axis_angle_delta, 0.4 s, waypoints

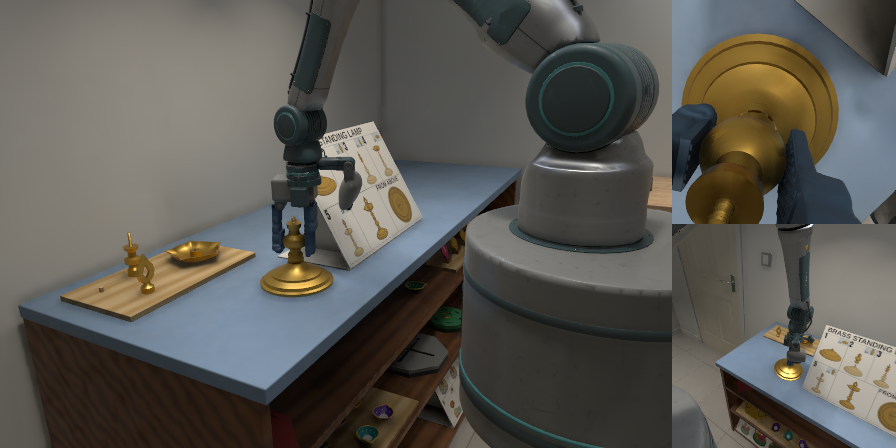R 545 -4 74, 1 -1 -100, -85 -52 0, 47. Base. Camera -176 711 439, 64 -71 -30, -75 -66 -3

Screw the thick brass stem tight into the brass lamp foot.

position: -0.3 2.2 0.0; rotation: 0.01 0.00 -1.00 52.7; gripper: 4.4
base: 0.0 0.0 0.0
